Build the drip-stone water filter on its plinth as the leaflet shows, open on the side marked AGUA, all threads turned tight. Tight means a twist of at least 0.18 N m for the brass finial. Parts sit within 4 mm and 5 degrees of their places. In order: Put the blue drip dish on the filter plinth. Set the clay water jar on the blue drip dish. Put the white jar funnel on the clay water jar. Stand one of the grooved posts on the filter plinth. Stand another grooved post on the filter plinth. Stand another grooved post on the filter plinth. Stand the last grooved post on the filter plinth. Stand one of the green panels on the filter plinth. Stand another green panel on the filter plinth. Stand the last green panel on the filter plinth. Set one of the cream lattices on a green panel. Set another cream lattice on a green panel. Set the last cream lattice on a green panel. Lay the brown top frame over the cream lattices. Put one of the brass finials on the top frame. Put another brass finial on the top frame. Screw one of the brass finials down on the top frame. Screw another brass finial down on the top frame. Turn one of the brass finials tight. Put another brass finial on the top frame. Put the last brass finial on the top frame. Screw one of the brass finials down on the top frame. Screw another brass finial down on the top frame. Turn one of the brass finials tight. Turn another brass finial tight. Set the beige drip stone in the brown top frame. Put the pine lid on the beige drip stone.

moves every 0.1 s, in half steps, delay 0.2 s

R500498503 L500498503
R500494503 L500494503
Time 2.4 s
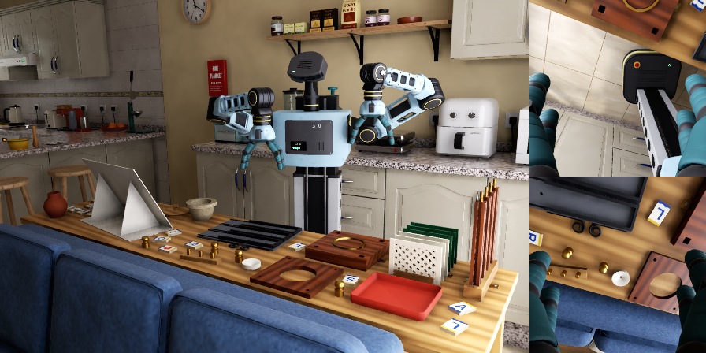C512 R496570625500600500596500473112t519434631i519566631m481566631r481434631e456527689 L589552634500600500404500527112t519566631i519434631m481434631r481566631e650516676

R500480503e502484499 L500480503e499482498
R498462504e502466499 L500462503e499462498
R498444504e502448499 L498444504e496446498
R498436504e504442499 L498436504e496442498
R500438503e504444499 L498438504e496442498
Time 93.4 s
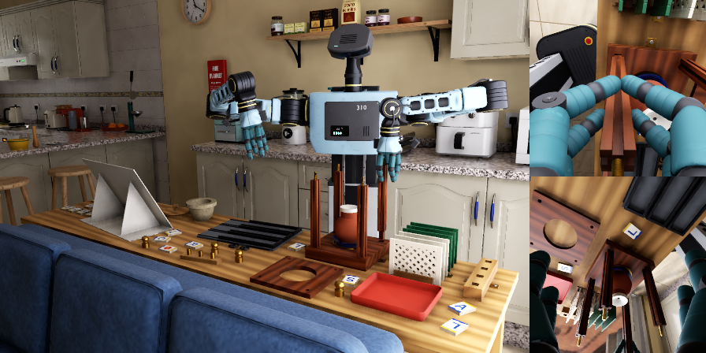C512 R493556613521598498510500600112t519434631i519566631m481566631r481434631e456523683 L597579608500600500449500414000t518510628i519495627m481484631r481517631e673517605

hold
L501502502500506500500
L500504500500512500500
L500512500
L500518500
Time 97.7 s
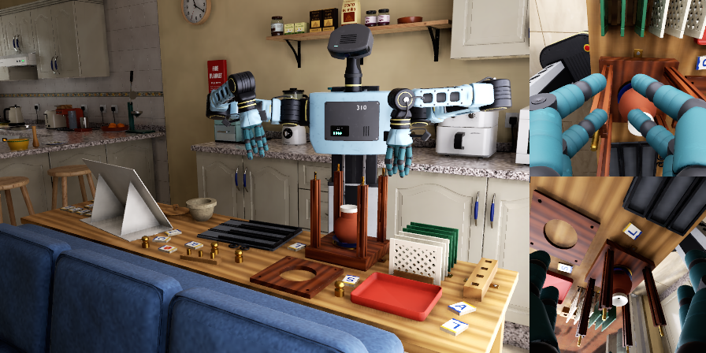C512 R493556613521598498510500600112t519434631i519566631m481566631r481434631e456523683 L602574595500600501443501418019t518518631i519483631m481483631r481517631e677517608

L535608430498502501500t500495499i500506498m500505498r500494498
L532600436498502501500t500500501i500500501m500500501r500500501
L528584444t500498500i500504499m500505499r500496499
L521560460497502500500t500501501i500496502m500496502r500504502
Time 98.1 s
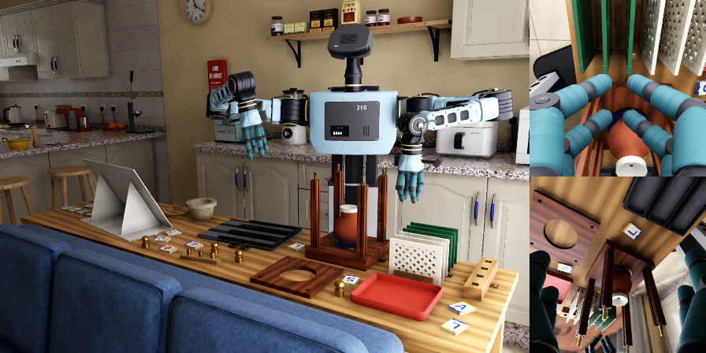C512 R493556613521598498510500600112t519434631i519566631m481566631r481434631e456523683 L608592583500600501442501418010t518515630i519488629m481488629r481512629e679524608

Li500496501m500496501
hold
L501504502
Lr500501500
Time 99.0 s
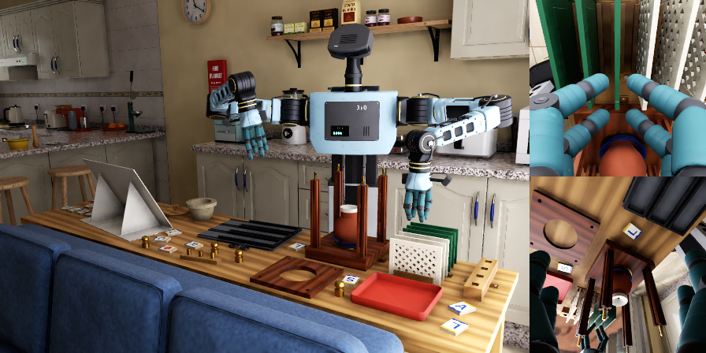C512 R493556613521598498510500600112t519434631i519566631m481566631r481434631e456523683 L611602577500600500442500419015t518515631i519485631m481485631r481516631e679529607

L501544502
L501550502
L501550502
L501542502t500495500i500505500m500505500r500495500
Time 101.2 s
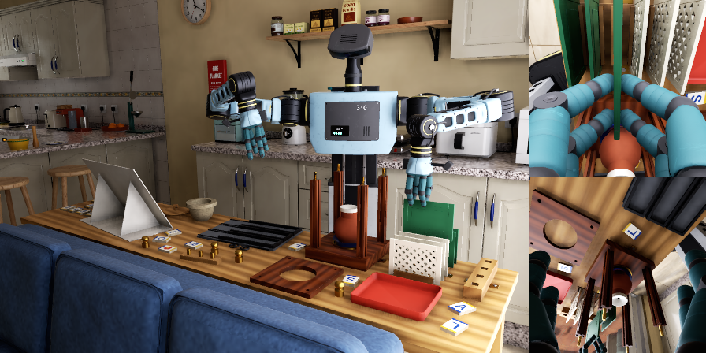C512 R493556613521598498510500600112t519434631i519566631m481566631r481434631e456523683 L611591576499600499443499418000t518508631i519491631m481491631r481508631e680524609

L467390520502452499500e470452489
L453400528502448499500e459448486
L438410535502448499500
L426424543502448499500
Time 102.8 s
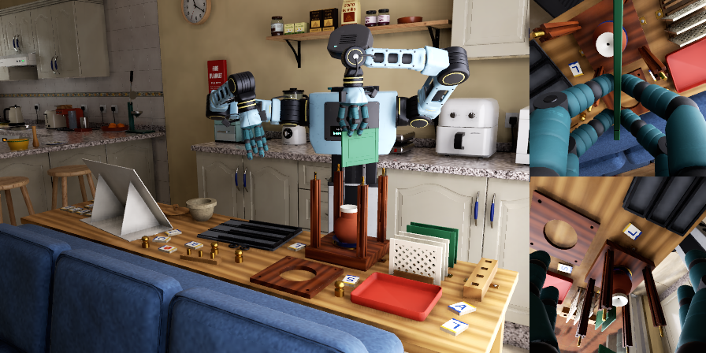C512 R493556613521598498510500600112t519434631i519566631m481566631r481434631e456523683 L564540601501600500550500414000t518508631i519491631m481491631r481508631e640493605

L420516545500452503500
L447540530500460503500
L473546518500472503500
L492534507
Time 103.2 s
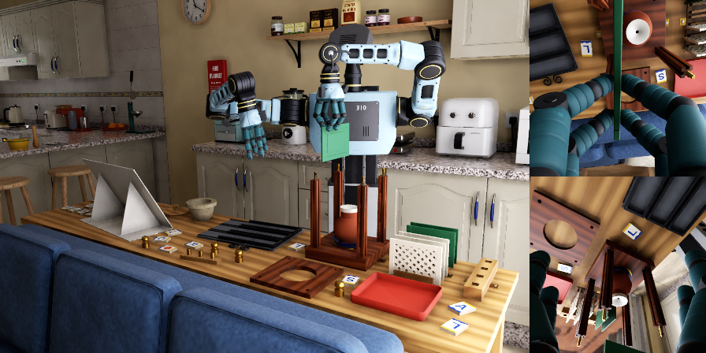C512 R493556613521598498510500600112t519434631i519566631m481566631r481434631e456523683 L548538609501600500573499432000t518508631i519491631m481491631r481508631e624489610

hold
hold
hold
L503498503500500500500
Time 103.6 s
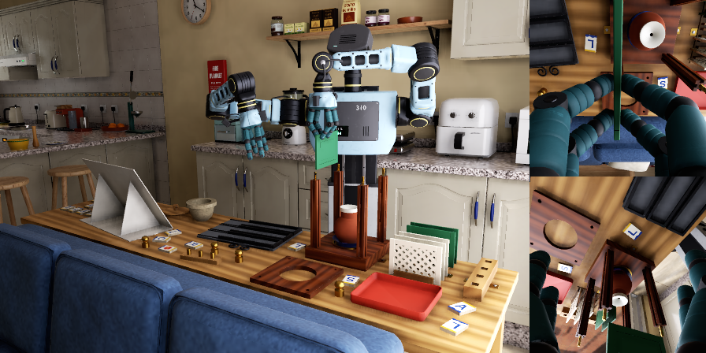C512 R493556613521598498510500600112t519434631i519566631m481566631r481434631e456523683 L545544611500600500581500442000t518508631i519491631m481491631r481508631e621490610

L504500502
L504508499
L505518496
L503530497
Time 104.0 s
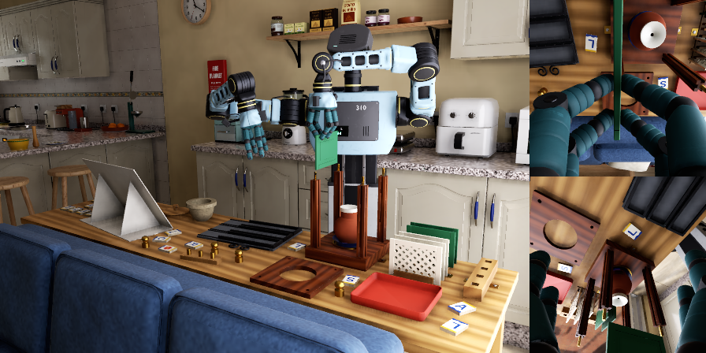C512 R493556613521598498510500600112t519434631i519566631m481566631r481434631e456523683 L544544611500600500581500442000t518508631i519491631m481491631r481508631e621490610

L503536500e498508494
L504534502
L504526502
L504522502
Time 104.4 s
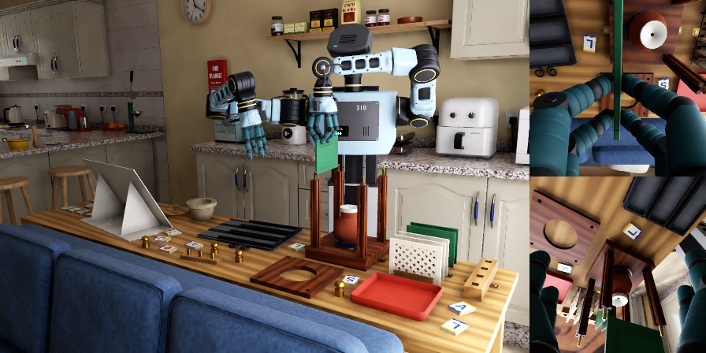C512 R493556613521598498510500600112t519434631i519566631m481566631r481434631e456523683 L545549611500600500581500442000t518508631i519491631m481491631r481508631e621492609

L504518502
hold
hold
hold
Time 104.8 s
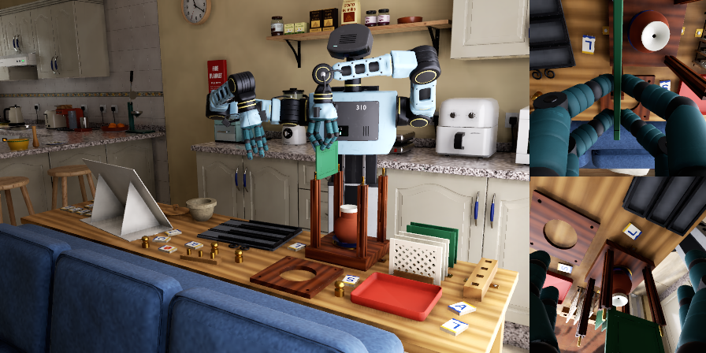C512 R493556613521598498510500600112t519434631i519566631m481566631r481434631e456523683 L545553611500600500581500442000t518508631i519491631m481491631r481508631e621493608

Lt500489495
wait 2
L503520503
L503542503
L503574503e490524488
L503596500e487532485
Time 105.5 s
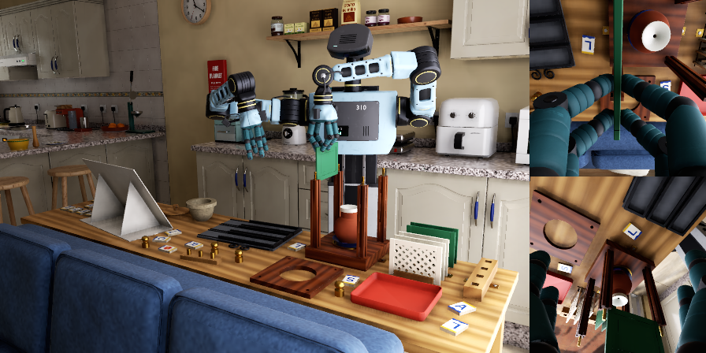C512 R493556613521598498510500600112t519434631i519566631m481566631r481434631e456523683 L545554611500600500581500442000t518508631i519491631m481491631r481508631e621493608

L504610502e484536485
L504616502e480542483
L504618502e478546484
L504618502e474548485
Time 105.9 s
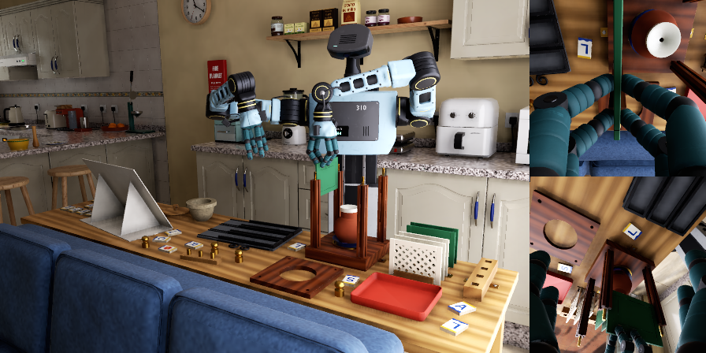C512 R493556613521598498510500600112t519434631i519566631m481566631r481434631e456523683 L545569611501600500581500442000t518508631i519491631m481491631r481508631e619498605

L503618503e473552487
L503614503e472552489
L503602503e475548493
L504584502
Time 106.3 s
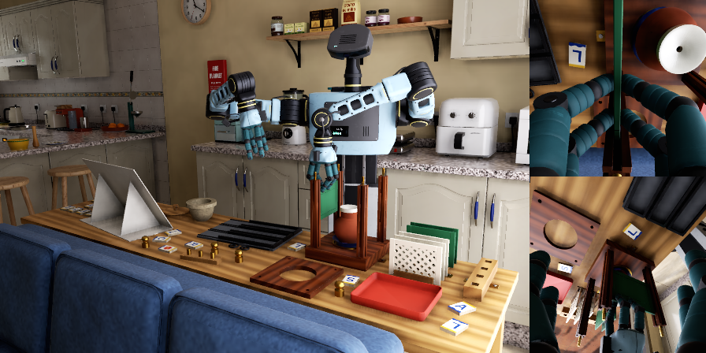C512 R493556613521598498510500600112t519434631i519566631m481566631r481434631e456523683 L545589610501600500581500442000t518508631i519491631m481491631r481508631e615506603

L504560502
L504542502
hold
L501510502
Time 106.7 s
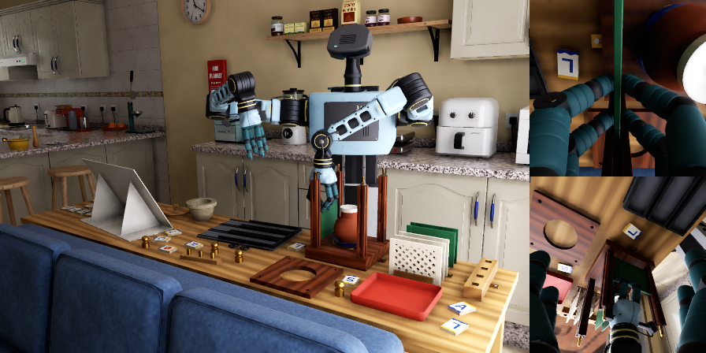C512 R493556613521598498510500600112t519434631i519566631m481566631r481434631e456523683 L545604611500600500581500442000t518508631i519491631m481491631r481508631e612513602

hold
hold
hold
L503500500t500495498i500510495m500510496r500490495
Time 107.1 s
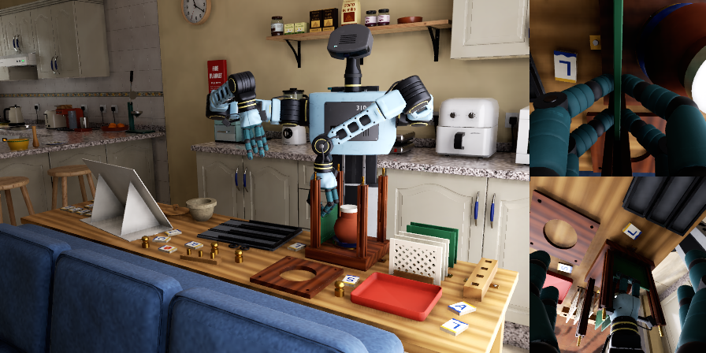C512 R493556613521598498510500600112t519434631i519566631m481566631r481434631e456523683 L545607611500600500581500442000t518508631i519491631m481491631r481508631e611514601

Lt499500500i500499500m500499500r500500501
L503498500t500502500i500498500m500498500r500502500
Lt500504500i500496500m500496500r500504500
L501494502t500506500i500495500m500495500r500506500
L501488502m500495500r500506500
L503466503t500503500m500497500r500504500
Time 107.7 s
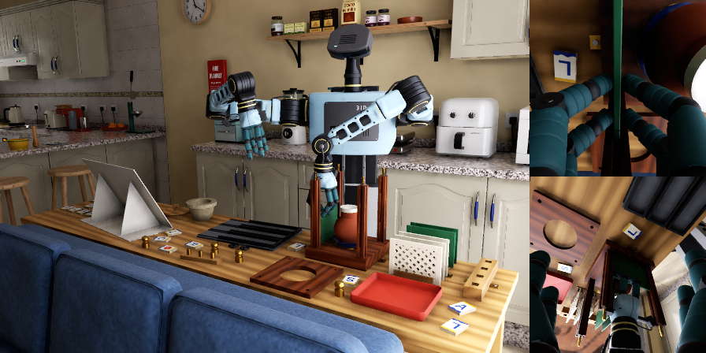C512 R493556613521598498510500600112t519434631i519566631m481566631r481434631e456523683 L545607611500600500581500442005t518510631i519489631m481489631r481510631e611514601

L504440502500502500500m500499500
L504412502500506500500e521456506
L507392499500514500500e528450508
L517386496500526500500e539450506
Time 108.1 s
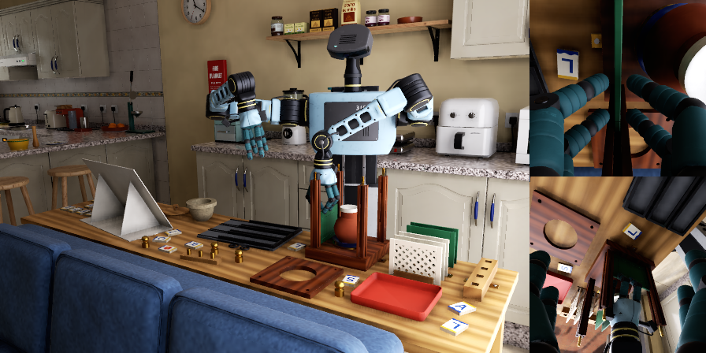C512 R493556613521598498510500600112t519434631i519566631m481566631r481434631e456523683 L545603611500600500581500442015t518515631i519485631m481484631r481516631e612512602

L533392490500538500500e552460500
L555408481502546499500e571468494
L577428473502548499500
L592450466500548497500
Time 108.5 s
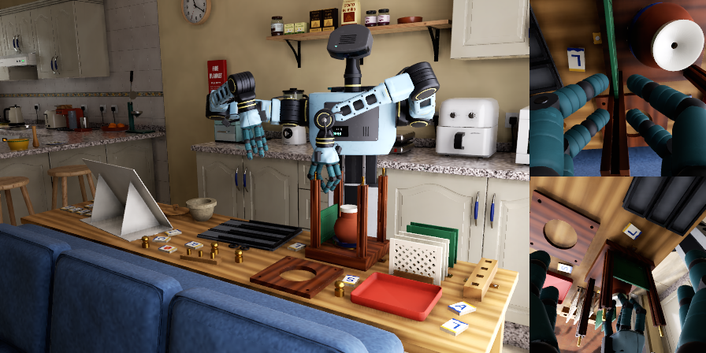C512 R493556613521598498510500600112t519434631i519566631m481566631r481434631e456523683 L547585610499600500573500432015t518515631i519484631m481484631r481516631e619504602

L602470462499550498500
L608486460499550498500e607506495
L611496460502550499500e606512501
L611500460500548497500e606516506
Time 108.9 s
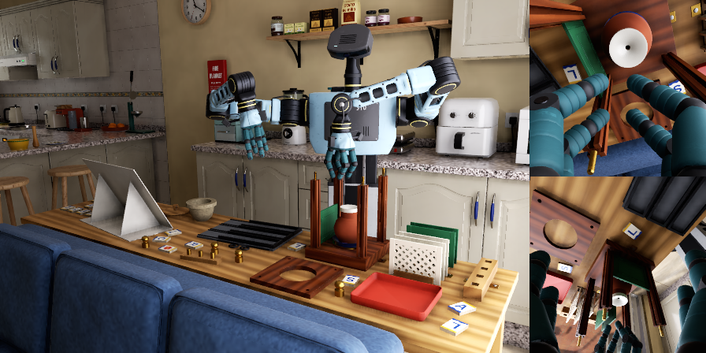C512 R493556613521598498510500600112t519434631i519566631m481566631r481434631e456523683 L560575605499600500552500414015t518515631i519484631m481484631r481516631e635501601

L611502460500548497500e605522512
L611502460500550497500e602526517
L611504460500550497500e603528525
L611504460500550497500e600532530
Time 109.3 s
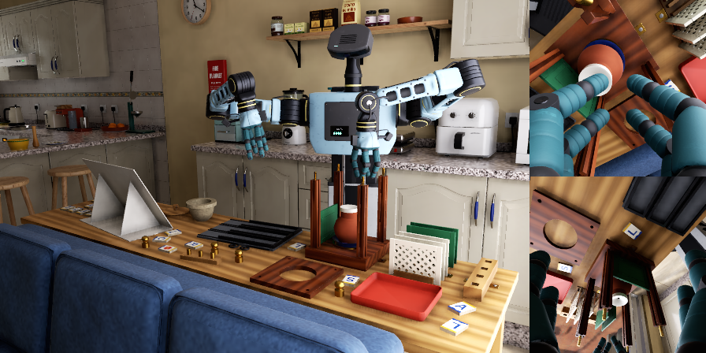C512 R493556613521598498510500600112t519434631i519566631m481566631r481434631e456523683 L576574599499600500529500404015t518515631i519484631m481484631r481516631e654503602

L609508461499548498500e594534535
L608520462499548498500e586538539
L602536465499550498500e575540538
L592556468500550497500
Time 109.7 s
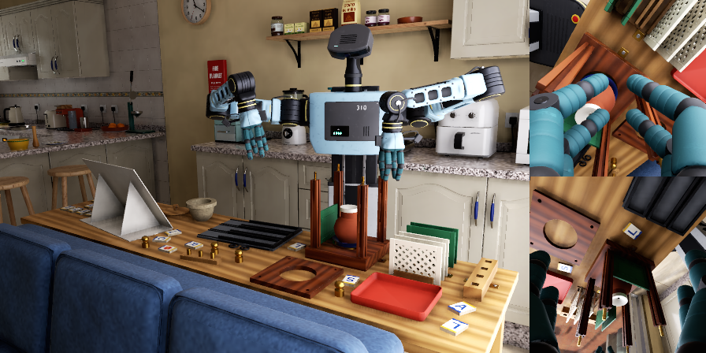C512 R493556613521598498510500600112t519434631i519566631m481566631r481434631e456523683 L596575591499600500497500400015t518515631i519484631m481484631r481516631e671509607

L576576474500550497500
L555594481500548497500
L538602489499548498500
L522598494499544498500
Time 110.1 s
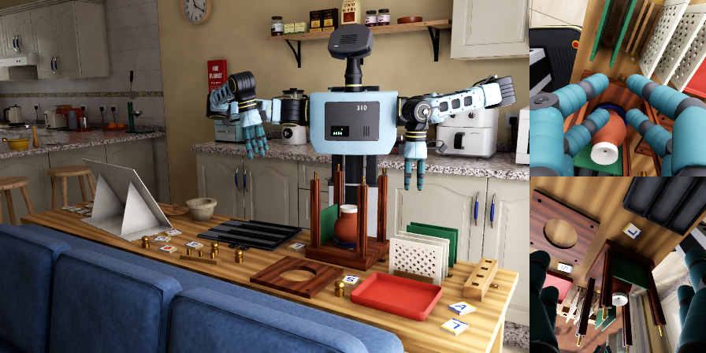C512 R493556613521598498510500600112t519434631i519566631m481566631r481434631e456523683 L610581586499600500473500404015t518515631i519484631m481484631r481516631e682516613

L510586499500538500500
L504558502498526501500
hold
hold
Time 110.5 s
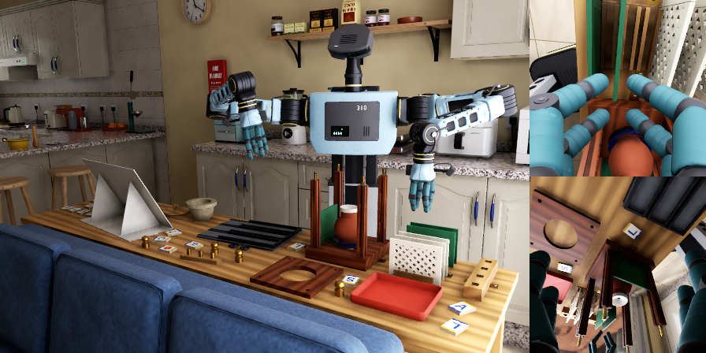C512 R493556613521598498510500600112t519434631i519566631m481566631r481434631e456523683 L616598584500600501446501416015t518515631i519484631m481484631r481516631e684522612

hold
hold
L501500502
L501508502
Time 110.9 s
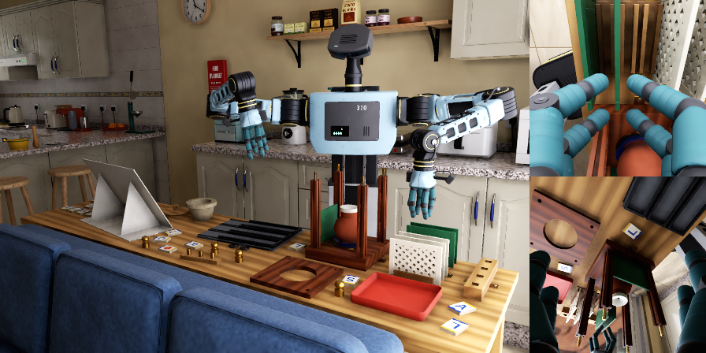C512 R493556613521598498510500600112t519434631i519566631m481566631r481434631e456523683 L616602584500600500441500419015t518515631i519484631m481484631r481516631e684523612

L501522502500498500500e491498492
L501536502
L501546502499498498500
L501550502499498498500
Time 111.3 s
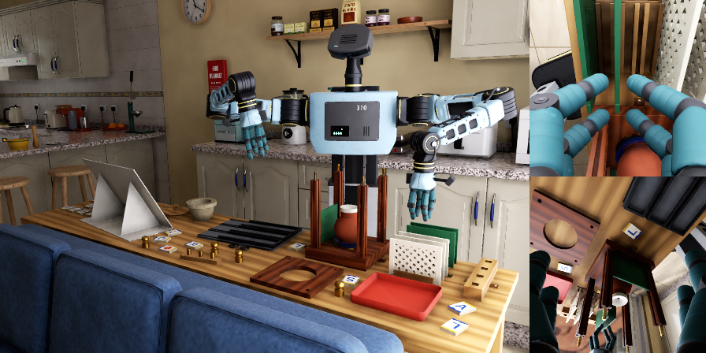C512 R493556613521598498510500600112t519434631i519566631m481566631r481434631e456523683 L616604584500600500442500419015t518515631i519484631m481484631r481516631e683524612

L500548503
L501536502t500496500i500505500m500505500r500495500
L501520502
L501510502t500495500i500505500m500505500r500495500
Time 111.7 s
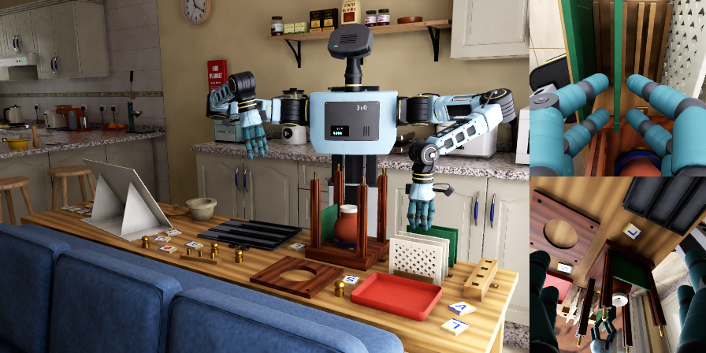C512 R493556613521598498510500600112t519434631i519566631m481566631r481434631e456523683 L616613584501600500442500418015t518515631i519484631m481485631r481516631e681525610

Lt500495500i500505500m500505500r500495500
Lt500495500i500505500m500505500r500495500
Lt500501500i500501500m500501500r500494500
Lt500497498i500506497m500505497r500495497
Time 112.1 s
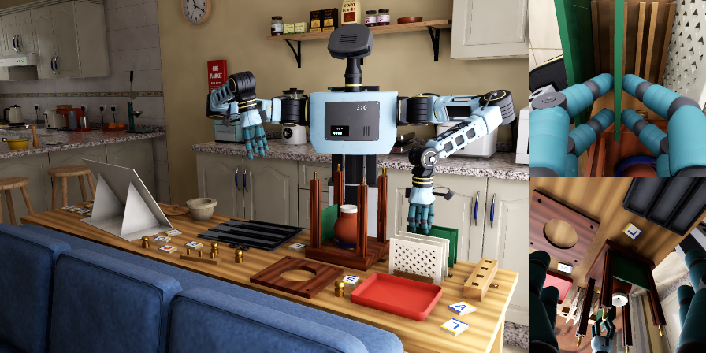C512 R493556613521598498510500600112t519434631i519566631m481566631r481434631e456523683 L616615584501600500442500418004t518510631i519490631m481490631r481510631e680526609

Lt500492496i500513494m500513494r500488494
L501496502t500487494i500519490m500520490r500482490
L500476503501500502500i500519490r500482490
L498450504r500482490
L485424507
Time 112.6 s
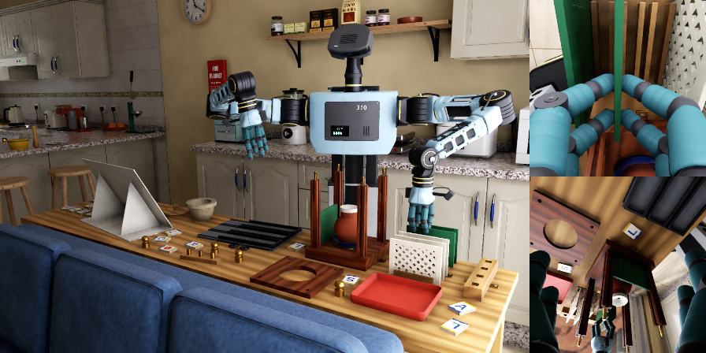C512 R493556613521598498510500600112t519434631i519566631m481566631r481434631e456523683 L616614584500600500442500418001t518508630i519492631m481491631r481508631e681526609

L469408513
L447400522e473458487
L431400528e460452479
L420402532e445448473
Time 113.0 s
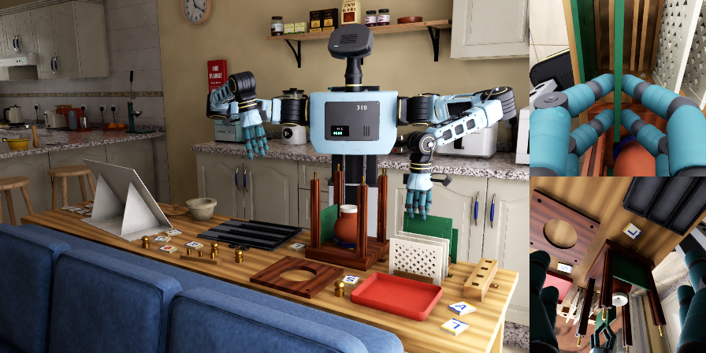C512 R493556613521598498510500600112t519434631i519566631m481566631r481434631e456523683 L613602585500600500443500418000t518508630i519492631m481491631r481508631e682523610

L415404534
L412404533
L412404533
L412404533
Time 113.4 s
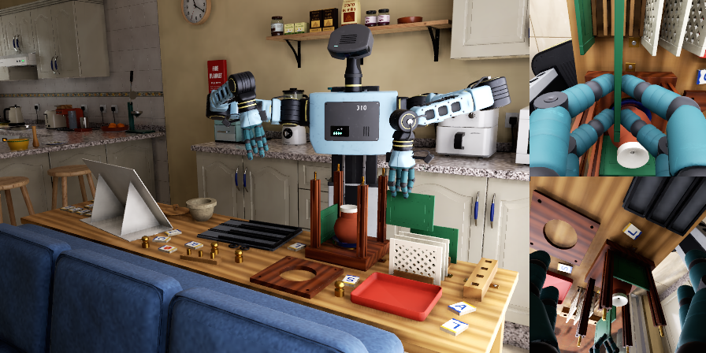C512 R493556613521598498510500600112t519434631i519566631m481566631r481434631e456523683 L602588589500600500442500418000t518508630i519492631m481491631r481508631e674515607

L412404533e423448487
L414406535e420446493
L412406533
L414406532
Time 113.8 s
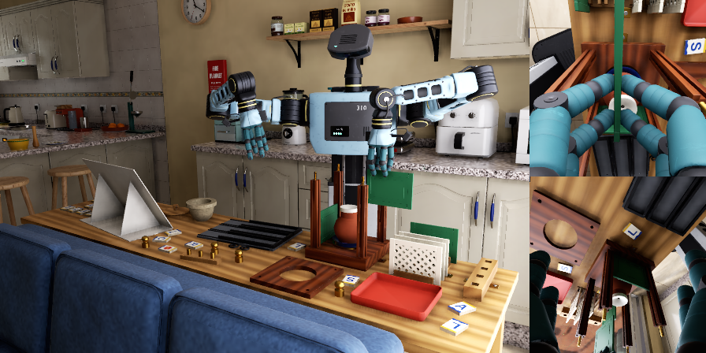C512 R493556613521598498510500600112t519434631i519566631m481566631r481434631e456523683 L585570595500600500442500418000t518508630i519492631m481491631r481508631e662507603

L413404528
L411404519e411460511
L410406509e407462514
L410410493e405470519
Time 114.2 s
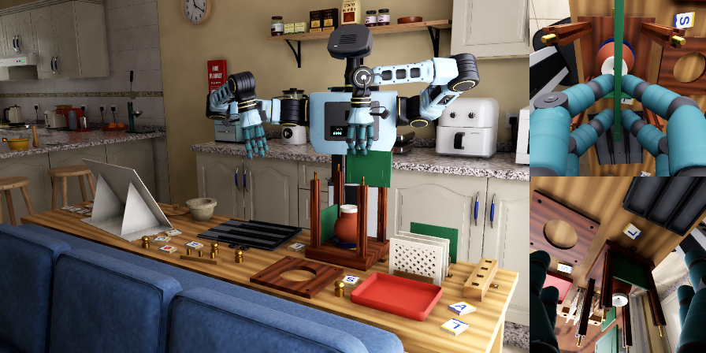C512 R493556613521598498510500600112t519434631i519566631m481566631r481434631e456523683 L570554599500600500442501418000t518508630i519492631m481491631r481508631e648499603

L412420478e404480520
L423450469
L438484469498502501500
L461524476
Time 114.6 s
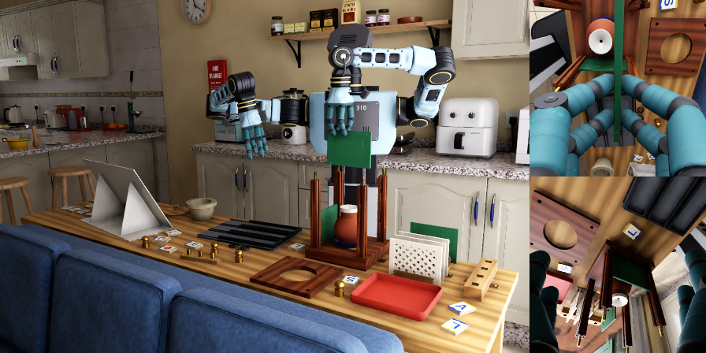C512 R493556613521598498510500600112t519434631i519566631m481566631r481434631e456523683 L555539598501600501442501418000t518508630i519492631m481491631r481508631e632493605

L481544484
L496540493
L502522499
hold
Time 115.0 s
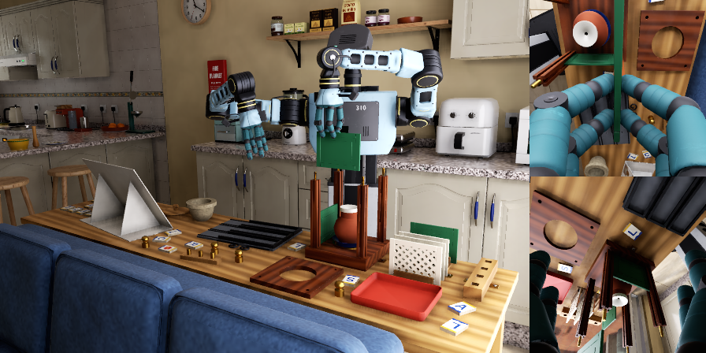C512 R493556613521598498510500600112t519434631i519566631m481566631r481434631e456523683 L548542594501600501442501419000t518508630i519492631m481491631r481508631e623495606

hold
hold
hold
L507502499500498500500
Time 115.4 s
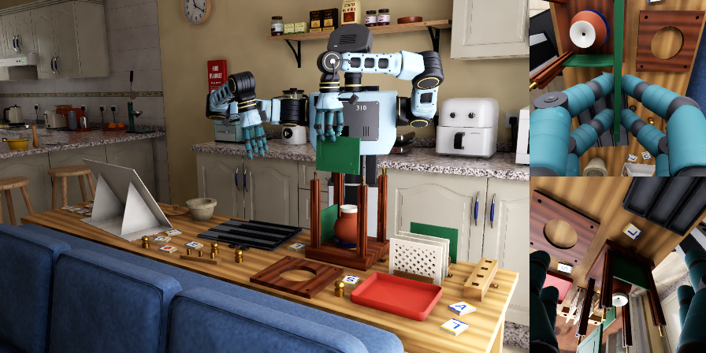C512 R493556613521598498510500600112t519434631i519566631m481566631r481434631e456523683 L547544594500600500442500419000t518508630i519492631m481491631r481508631e623496605

L509504498500498497500
L507512499
L506520500
L504532502e499506496
L504536502
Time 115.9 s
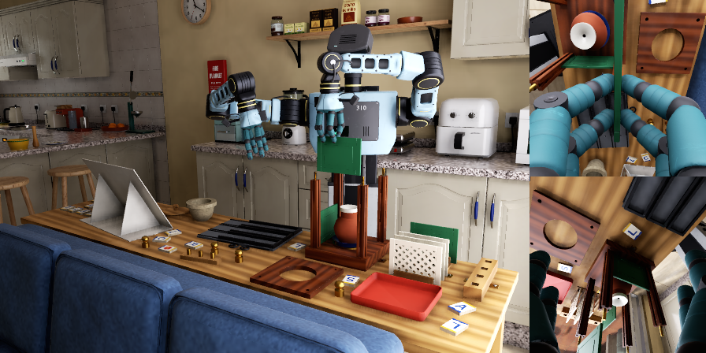C512 R493556613521598498510500600112t519434631i519566631m481566631r481434631e456523683 L548545593501600500442501418000t518508630i519492631m481491631r481508631e623497605

L504534502
L504526502
L503522503
L503518503
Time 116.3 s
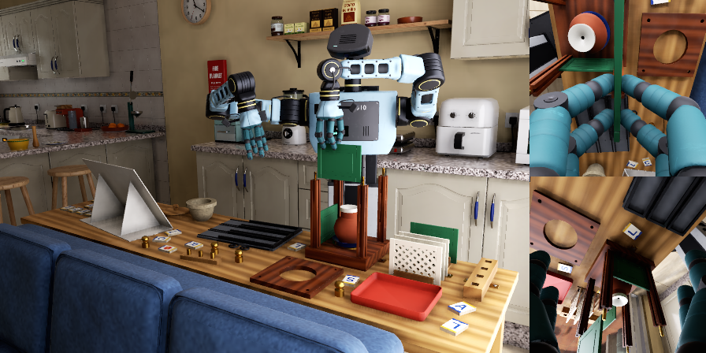C512 R493556613521598498510500600112t519434631i519566631m481566631r481434631e456523683 L548551593502600501442501418000t518508630i519492631m481491631r481508631e623498604

hold
hold
hold
hold
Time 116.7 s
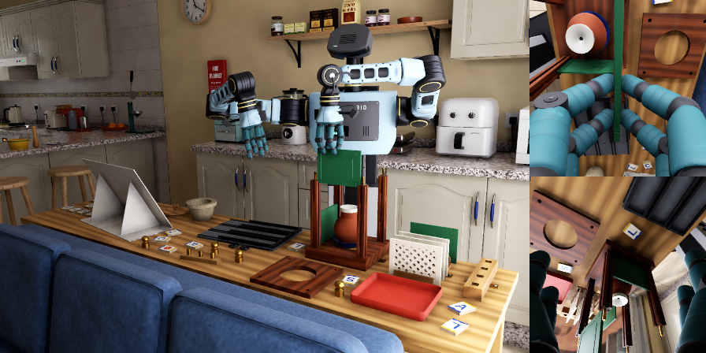C512 R493556613521598498510500600112t519434631i519566631m481566631r481434631e456523683 L548554593502600500442501418000t518508630i519492631m481491631r481508631e623499603

hold
L501518502
L501542502
L503574500e498526489
L504596502e495534485
L504610502e494540484
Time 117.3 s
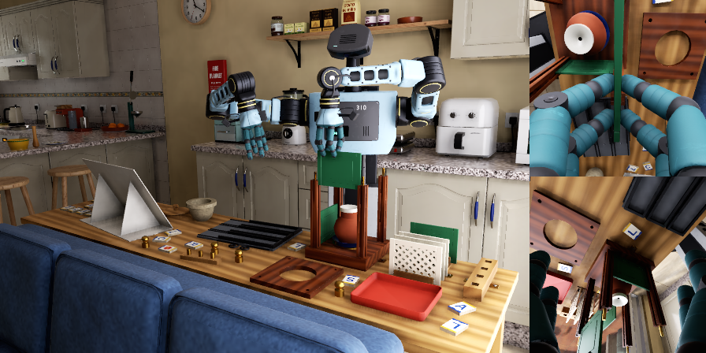C512 R493556613521598498510500600112t519434631i519566631m481566631r481434631e456523683 L548557593502600500442501418000t518508630i519492631m481491631r481508631e623501603

L504616502e491546484
L503618503e490550485
L503618503e485552486
L503616503e484556487
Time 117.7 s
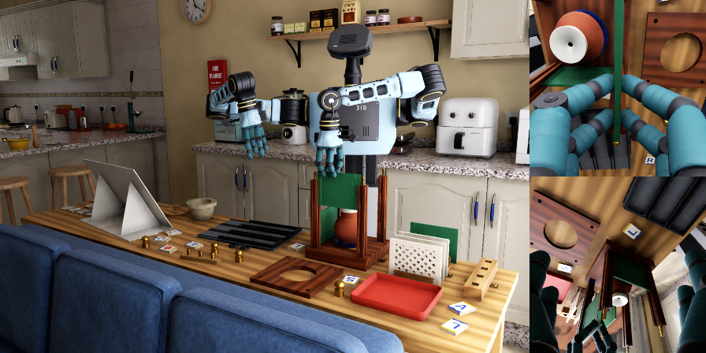C512 R493556613521598498510500600112t519434631i519566631m481566631r481434631e456523683 L548572593502600501443502418000t518508630i519492631m481491631r481508631e623507600

L503614503e484554490
L504600502e482546494
L504582502
L504560502
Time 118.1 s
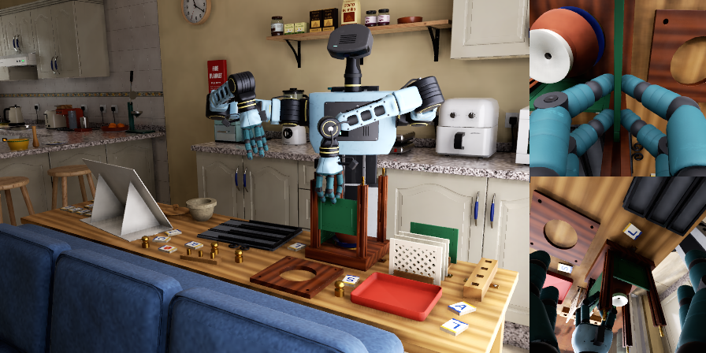C512 R493556613521598498510500600112t519434631i519566631m481566631r481434631e456523683 L548594593502600501442502418000t518508630i519492631m481491631r481508631e620516598

L503542503
hold
L501510502
hold
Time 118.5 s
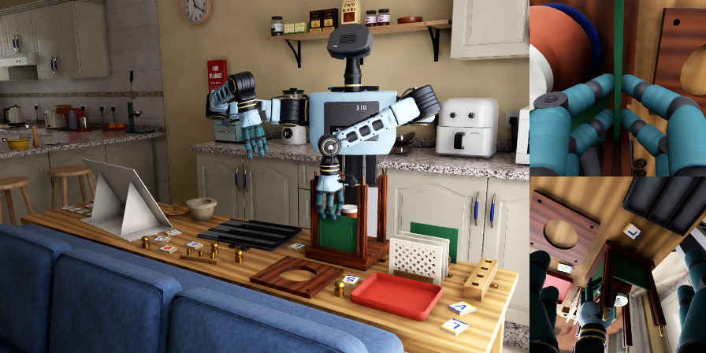C512 R493556613521598498510500600112t519434631i519566631m481566631r481434631e456523683 L548606593502600501442502418000t518508630i519492631m481491631r481508631e618521597

hold
hold
L503500500t500492497i500514493m500515493r500487494
Lt500497499i500505498m500505498r500495498
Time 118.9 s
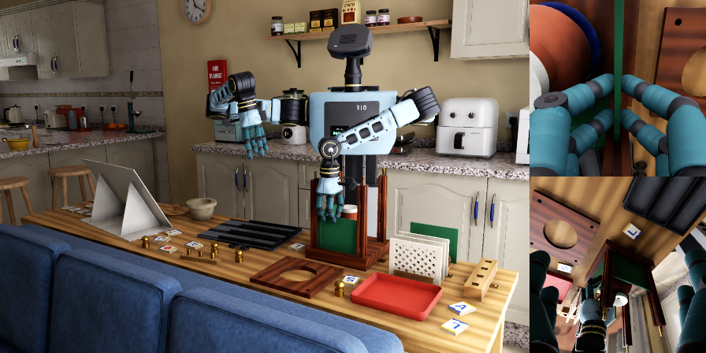C512 R493556613521598498510500600112t519434631i519566631m481566631r481434631e456523683 L548607593502600500442501418000t518508630i519492631m481491631r481508631e618522597

L503498500t500501500i500499500m500499500r500501500
L501496502t500503500i500497500m500497500r500503500
L503494503t500505500i500495500m500495500r500505500
L503488503
L504468502r500503500
L503442500i500498500m500498500r500502500
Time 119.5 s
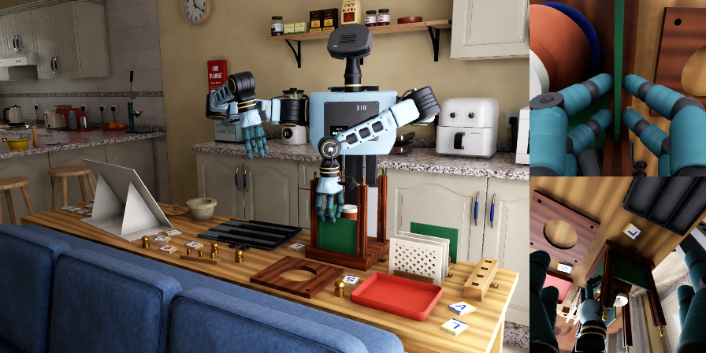C512 R493556613521598498510500600112t519434631i519566631m481566631r481434631e456523683 L548607593502600500442501418009t518513631i519488631m481487631r481512631e618522597

L503412500t500501500r500502500e514458504
L504388502e517448507
L510372502e522440510
L520370501e532444509
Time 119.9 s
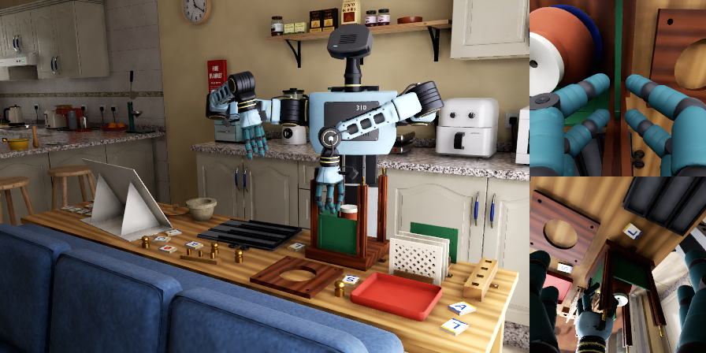C512 R493556613521598498510500600112t519434631i519566631m481566631r481434631e456523683 L548597593501600500442501418013t518515631i519485631m481485631r481515631e620518598

L545384500t500501500e555446508
L575406498501502502500e578454504
L605446496e602470502
L624484496e615488501
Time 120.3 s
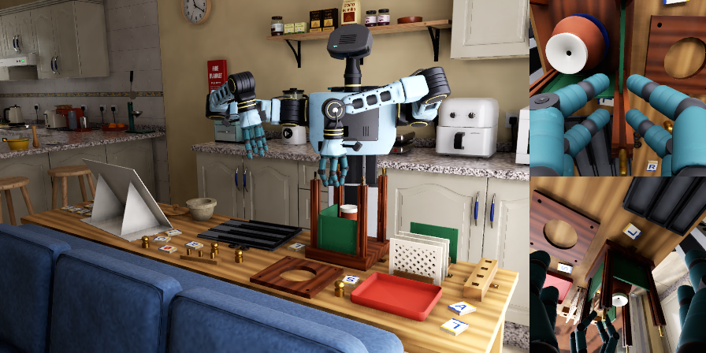C512 R493557613521598498510500600112t519434631i519566631m481566631r481434631e456523683 L552576593501600500442500418014t518515631i519485631m481485631r481515631e626508599

L632516497e619506503
L632534497e618516509
L631542498e617522516
L631546498e616528524
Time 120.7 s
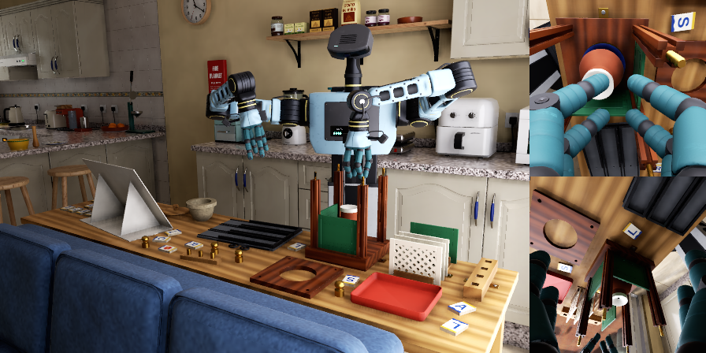C512 R493556613521598498510500600112t519434631i519566631m481566631r481434631e456523683 L569573592499600500442499419015t518516631i519485631m481485631r481516631e645504600

L632546497e615534533
L632548497e616538542
L631550498e608544549
L626556499500502500500e606548559
